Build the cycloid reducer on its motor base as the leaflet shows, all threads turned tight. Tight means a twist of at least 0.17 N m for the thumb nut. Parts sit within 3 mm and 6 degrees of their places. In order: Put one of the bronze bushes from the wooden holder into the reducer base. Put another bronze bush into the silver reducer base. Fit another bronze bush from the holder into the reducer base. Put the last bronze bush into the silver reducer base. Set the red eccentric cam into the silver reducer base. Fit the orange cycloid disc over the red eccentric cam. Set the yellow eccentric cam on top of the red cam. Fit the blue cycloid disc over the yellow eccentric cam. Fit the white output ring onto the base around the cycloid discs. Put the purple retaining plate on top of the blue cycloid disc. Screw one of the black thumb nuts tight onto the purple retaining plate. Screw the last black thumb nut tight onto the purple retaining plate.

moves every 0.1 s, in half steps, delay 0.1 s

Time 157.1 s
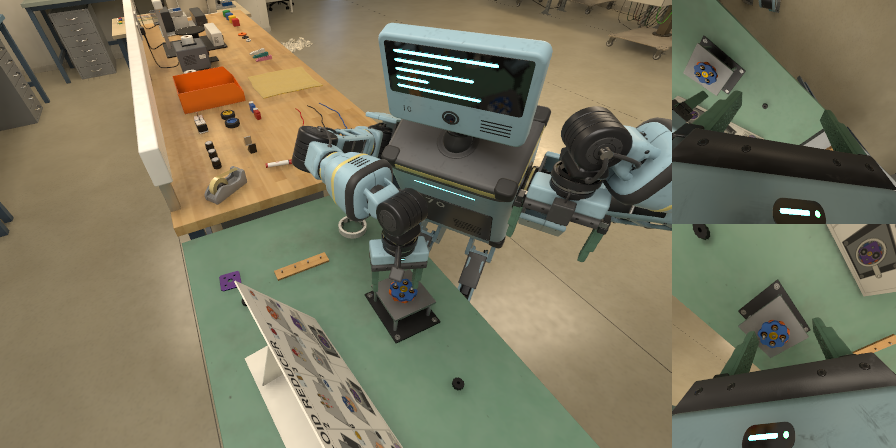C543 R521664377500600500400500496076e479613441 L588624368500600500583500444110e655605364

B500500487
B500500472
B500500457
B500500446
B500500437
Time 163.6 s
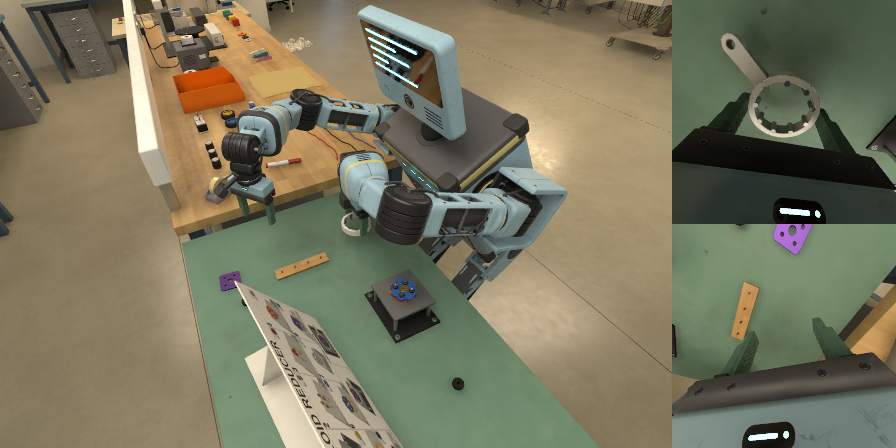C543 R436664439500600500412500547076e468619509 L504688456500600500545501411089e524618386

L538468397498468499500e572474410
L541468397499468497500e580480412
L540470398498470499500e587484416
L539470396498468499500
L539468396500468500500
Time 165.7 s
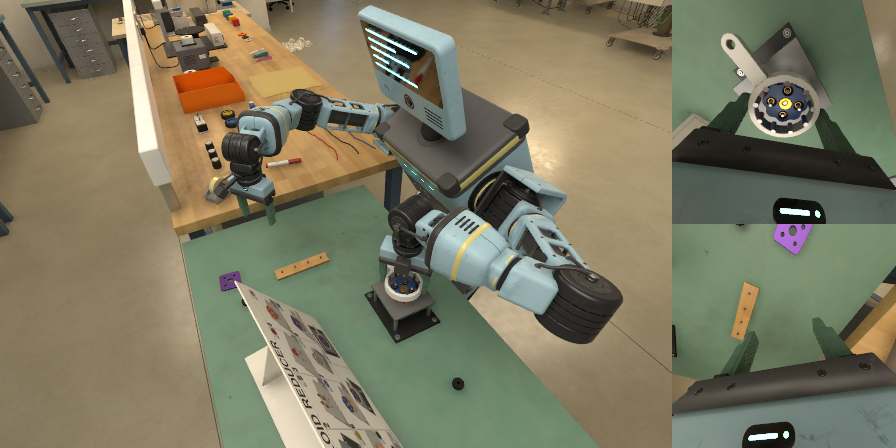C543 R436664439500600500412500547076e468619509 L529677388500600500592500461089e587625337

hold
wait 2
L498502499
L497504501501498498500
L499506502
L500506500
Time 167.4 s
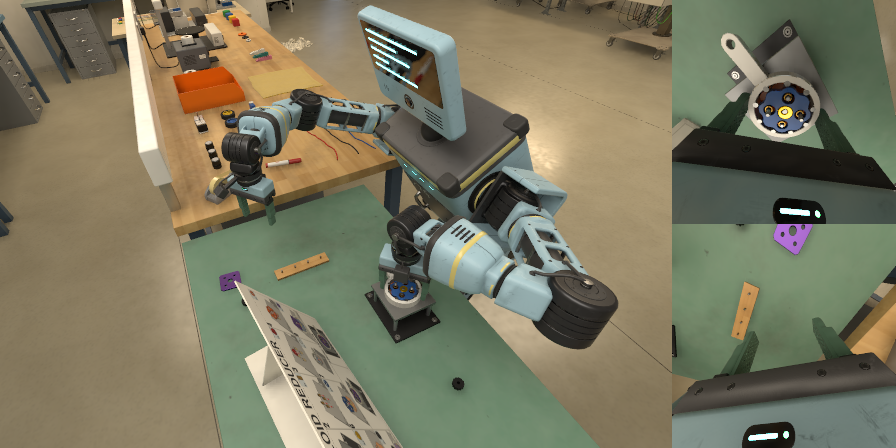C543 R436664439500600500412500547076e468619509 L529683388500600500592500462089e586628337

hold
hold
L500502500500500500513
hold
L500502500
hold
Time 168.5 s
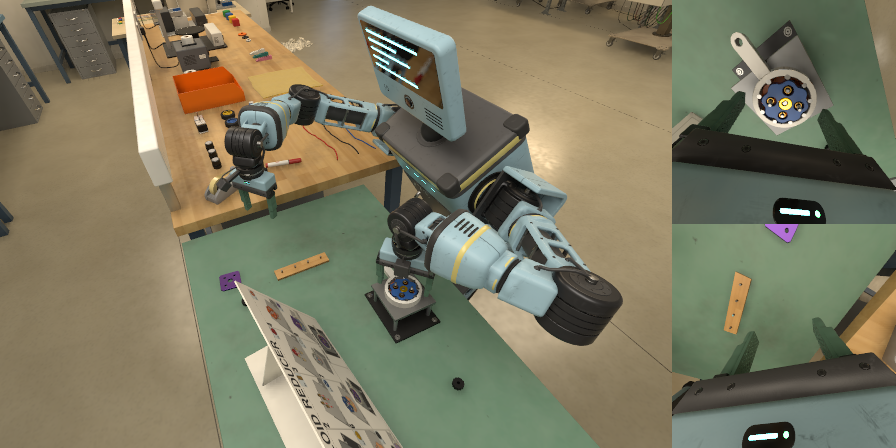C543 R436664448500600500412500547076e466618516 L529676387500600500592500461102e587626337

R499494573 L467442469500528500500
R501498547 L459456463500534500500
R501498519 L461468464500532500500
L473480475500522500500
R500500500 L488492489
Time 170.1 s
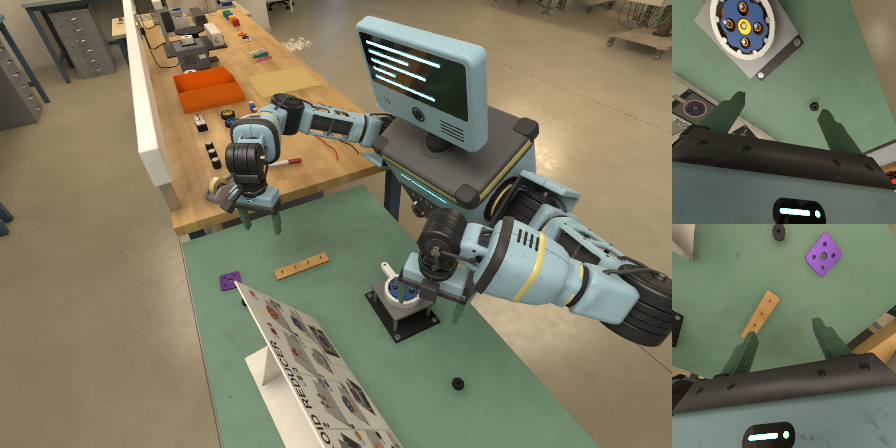C543 R442663422500600500404500527076e455618501 L541663359500600500590500456102e608622334

B510509549
B507506535
B503503517
hold
hold
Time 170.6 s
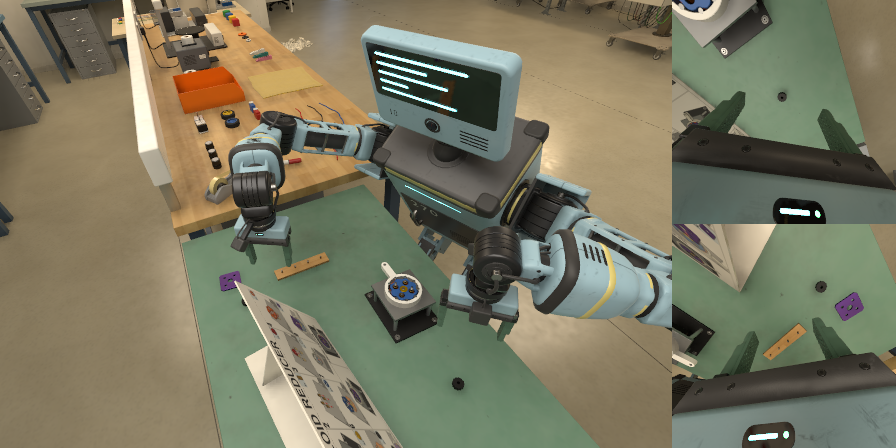C543 R450663398500600500401500514076e452618474 L556663349500600500595500469102e630622333

hold
hold
hold
hold
hold
R481512510500494500508 L492500482
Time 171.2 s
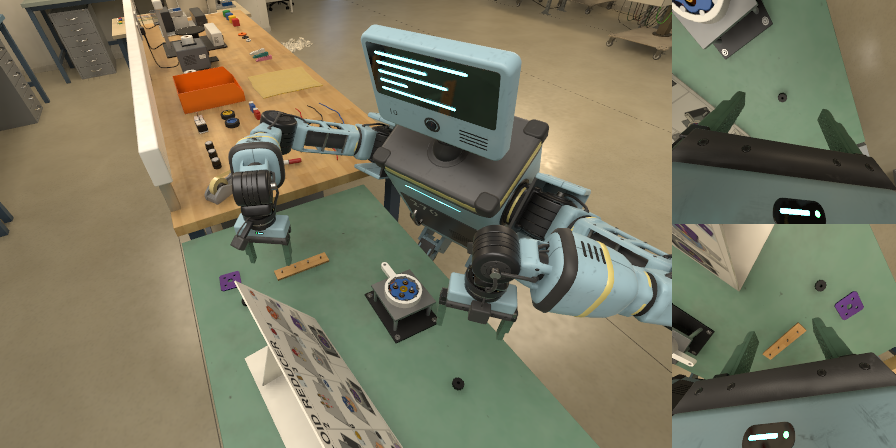C543 R450663398500600500401500514076e452618474 L556663349500600500595500469102e630622333

R458528522500486500500 L484500459
R432546535500478500500 L473500434
R412560544500470500500 L469500418
R403564548500468500500 L471500426
R402568550500468500500 L478498441497500501500e480498498
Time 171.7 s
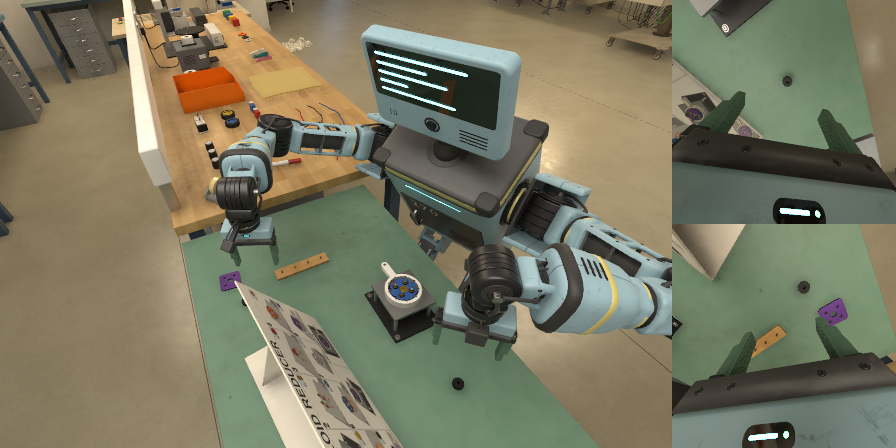C543 R437672405500600500400500498084e448624481 L551663336500600501595500469102e626623332

R409570547499468502500 L488498468e490492501
R418570543499470502500
R441558531500476500500
R468544516500484500500 L500500500
R487524506
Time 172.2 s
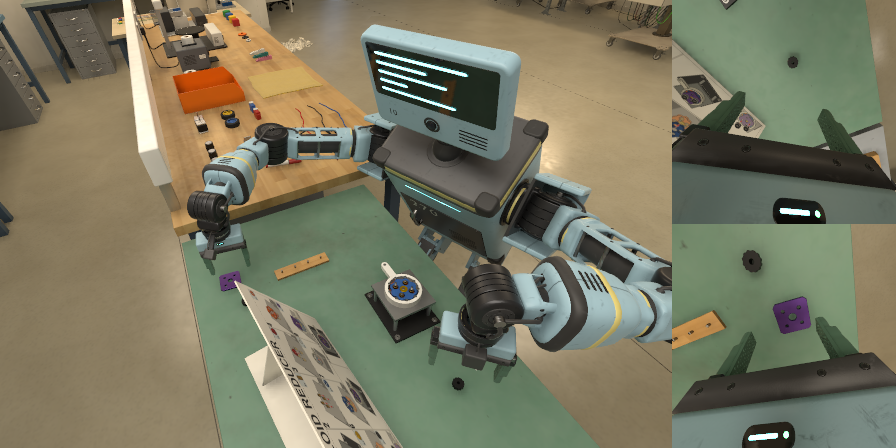C543 R414690418500600500404500471084e444635488 L548663329500600500595500469102e623622332

hold
R500500500
hold
hold
R497518494500498500500
R493538489
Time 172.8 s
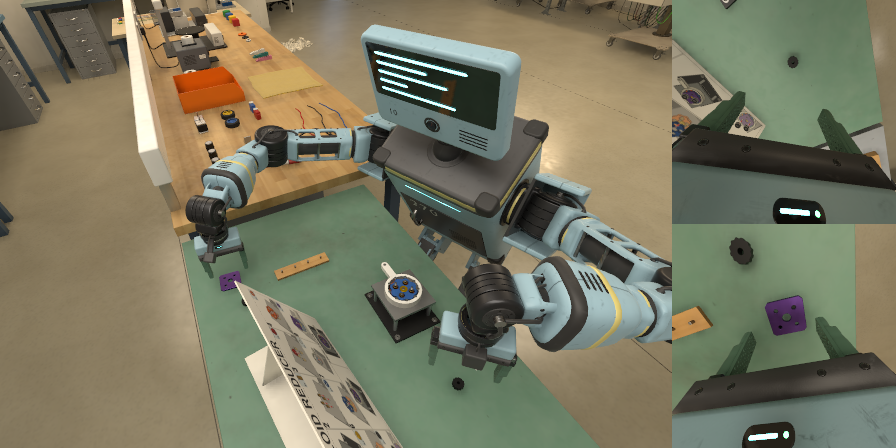C543 R413693419500600500405500468084e444636489 L548663329500600500595500469102e623622332

R494546490e501516487
R498540496e500510493
R500524500
R500508500500500500463
R500502500
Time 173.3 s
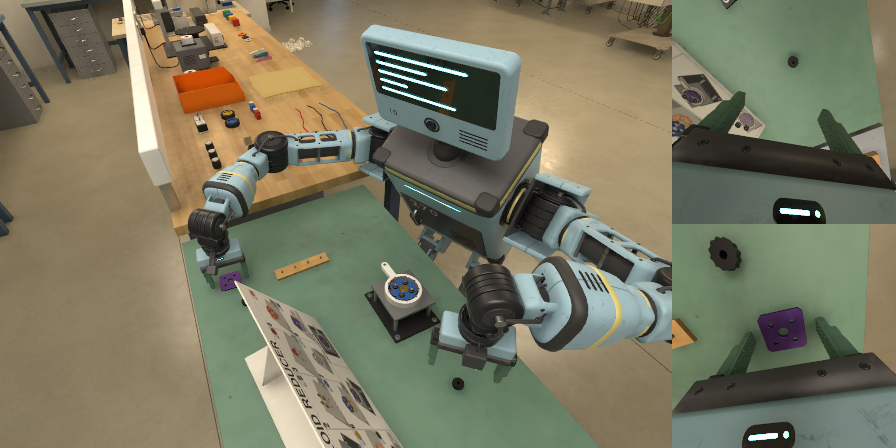C543 R412703417500600500406500467084e444640486 L548663329500600500595500469102e623622332

hold
hold
hold
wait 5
R500496500
R503476499
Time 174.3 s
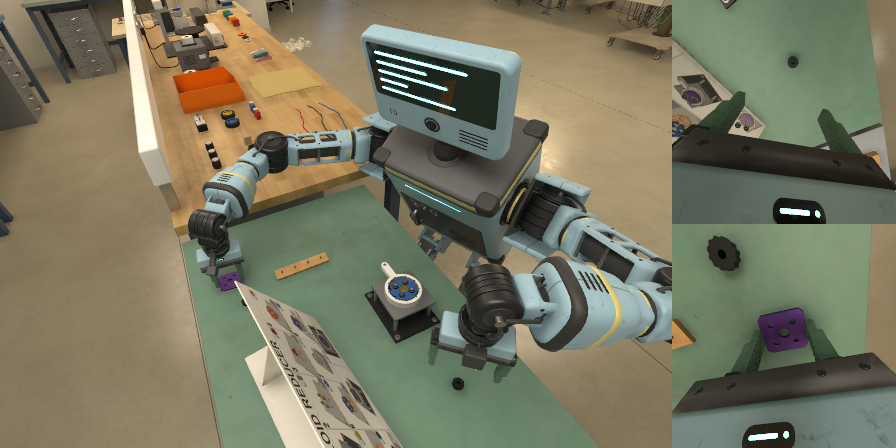C543 R412703417500600500406500467057e444640486 L548663329500600500595500469102e623622332

R513454498
R552446490
R592452481500498500500
R613460475
R619466474500498500500
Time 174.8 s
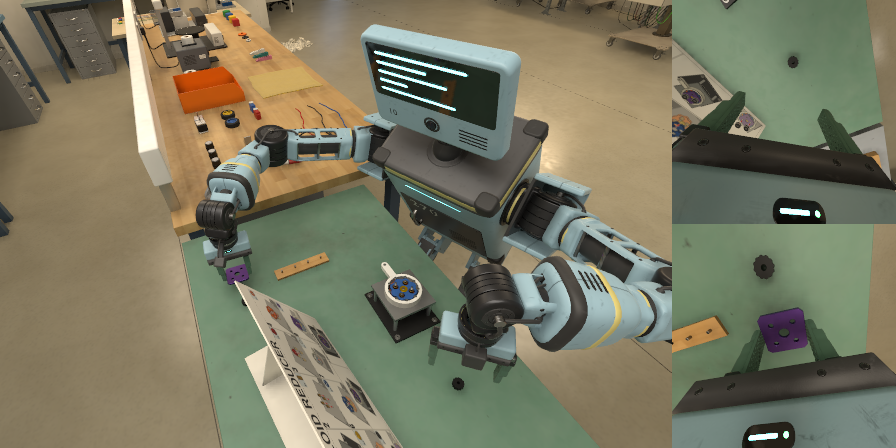C543 R422693415500600500406500466057e444635488 L548663329500600500595500469102e623622332

R621472475501496498500e508472482
R622472473
R624472472500498500500
R621474475500498500500
R622472473501496498500
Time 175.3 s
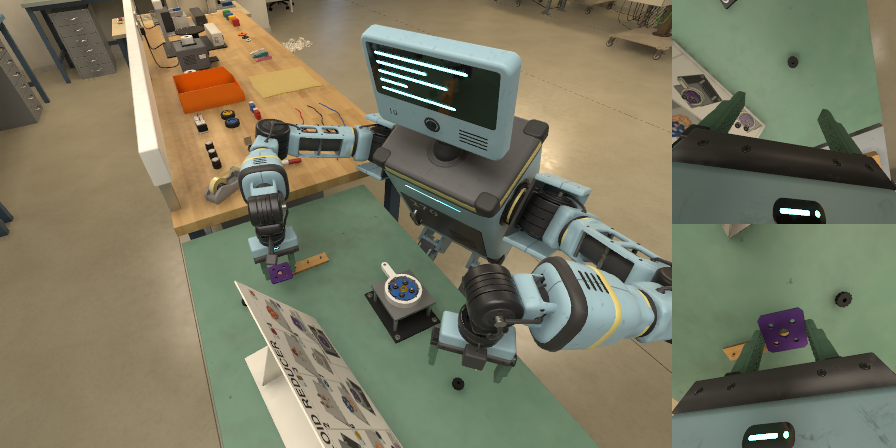C543 R454684407499600500407499464057e446628483 L548663329500600500595500469102e623622332

R621474475
R622474473500498500500e532468440
R619474474500498500500e540464435
R622472473500496500500
R621472475
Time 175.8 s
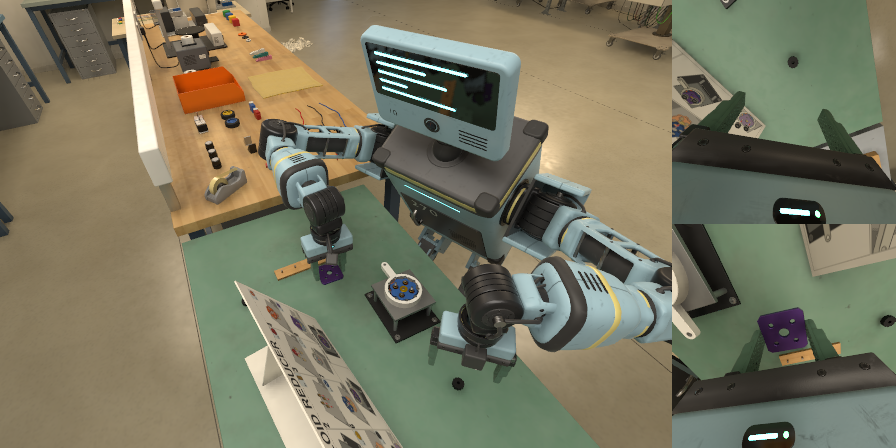C543 R487677399499600500407499462057e454620468 L548663329500600500595500469102e623622332

R623474474501498498500
R619476474501496498500
R617488473
R608502477e564488440
R571522485498498499500e545498459
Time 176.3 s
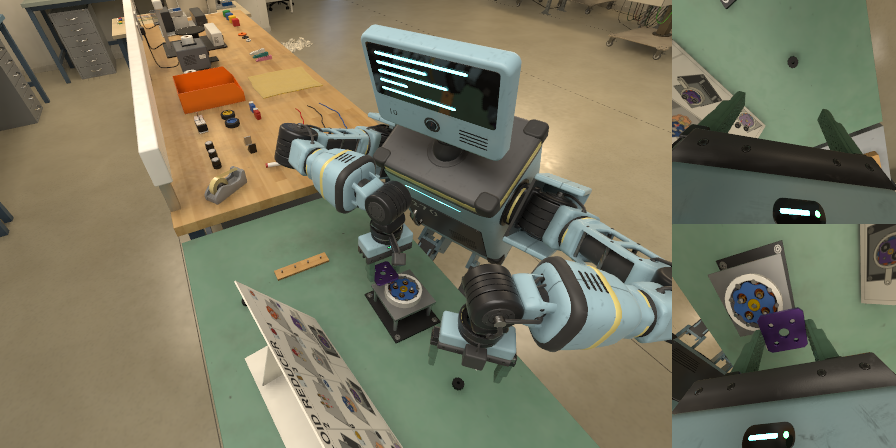C543 R520671391500600501409500460057e469615448 L548663329500600500595500469102e623622332

R527534493
R503526499
hold
hold
R500500500
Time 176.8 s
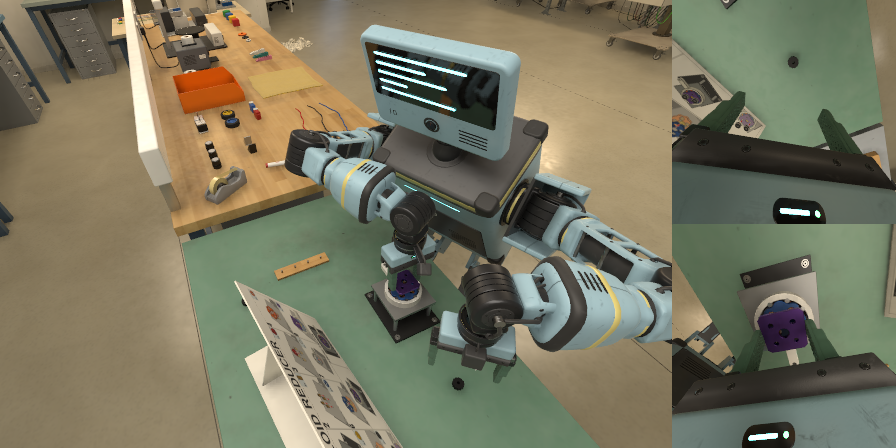C543 R529676389500600500409500459057e475615443 L548663329500600500595500469102e623622332

hold
hold
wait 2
R501504498
R499508497
R500510500
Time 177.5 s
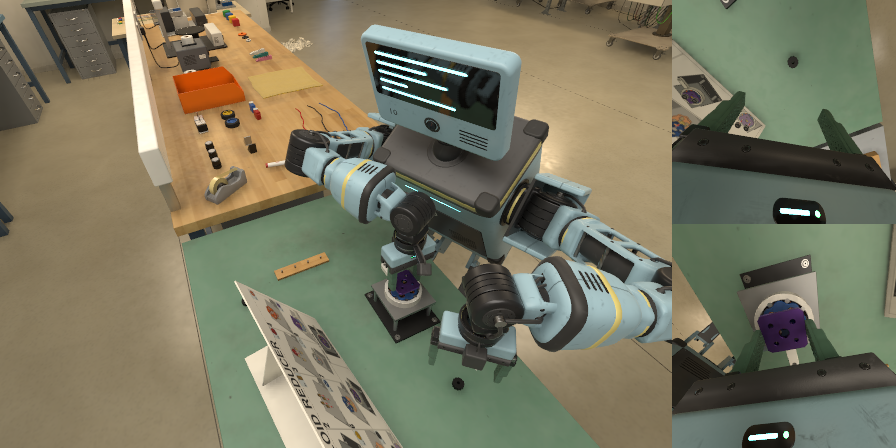C543 R529676389500600500409500459057e475616443 L548663329500600500595500469102e623622332

R500510500
R500510500
R500508500
R500508500
R500510500
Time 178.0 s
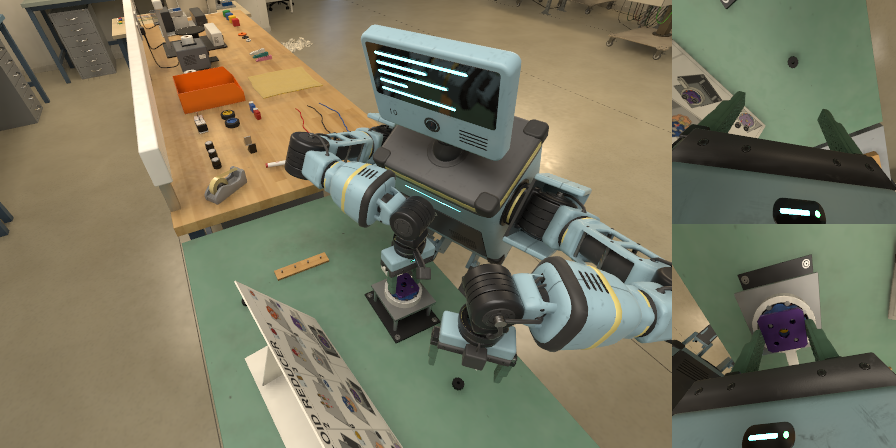C543 R529679389500600500409500459057e474617442 L548663329500600500595500469102e623622332

R500510500
R500510500
hold
hold
R500500500
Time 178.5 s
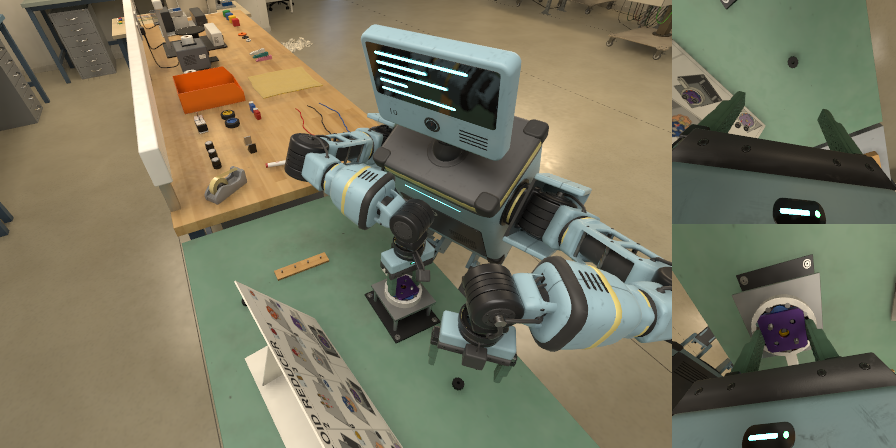C543 R529681389500600500409500459057e474618442 L548663329500600500595500469102e623622332

hold
hold
hold
R500500500500500500513
hold
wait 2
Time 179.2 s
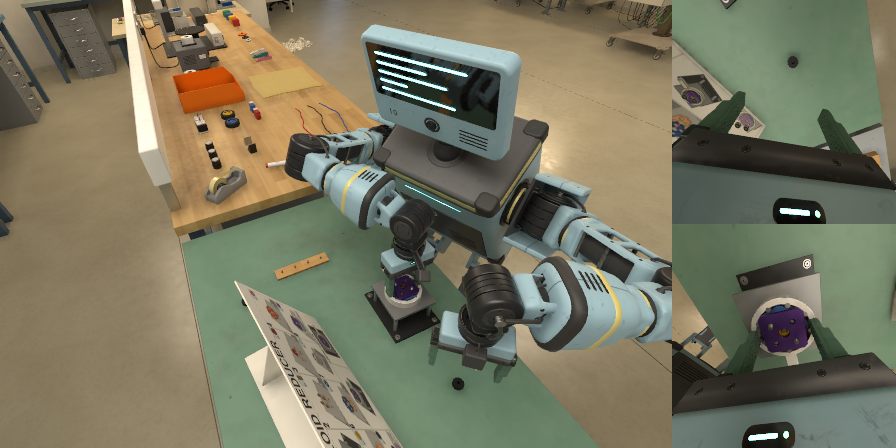C543 R529681389500600500409500459070e474618442 L548663329500600500595500469102e623622332

R500492500 L501506503500498500460
R500474500 L504524509500492500460
R487462506500496500478 L509546517500484500460
R456464525500490500500 L516570525500476500467
R422478538500484500500 L517586531502472501500
R398498533500480500500 L519592532502470501500e523532497
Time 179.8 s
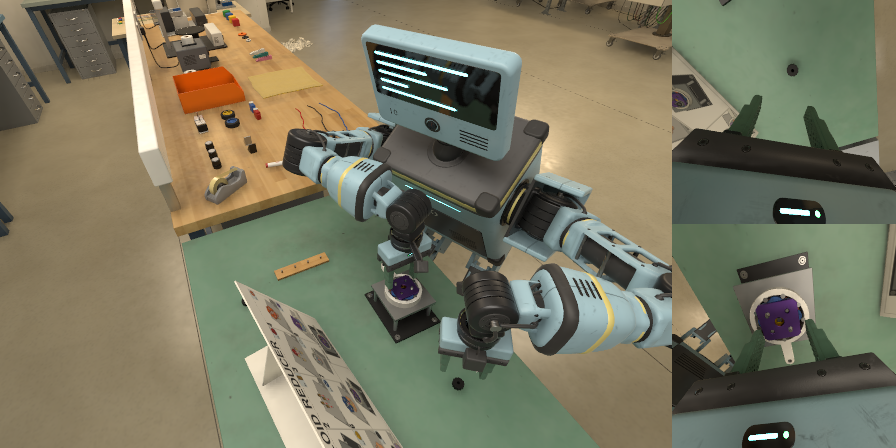C543 R525674391500600500410500456050e471616446 L550672332500600499598500480052e626626332

R388512519502480501500 L515580527500474500500e513522498
R383516507502480501500 L511560518500480500500
R382516501500478500500 L505536507500488500500
R379516497500478500500 L503516502
R382516497500478500500e472522541
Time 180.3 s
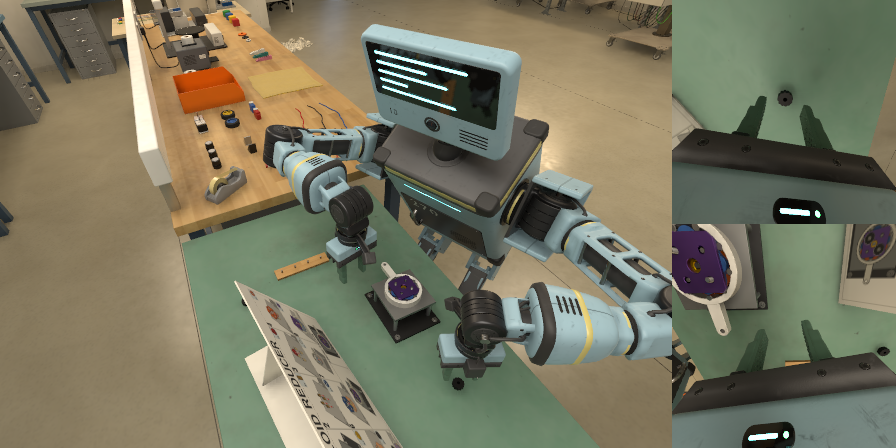C543 R495676396500600500421500439048e456622462 L553691338500600500600500501048e630633331

R380516496500478500500e478518534 L500500500
R380516496499478502500
R380516496499478502500
R383516495499478502500
R383516495500478500500
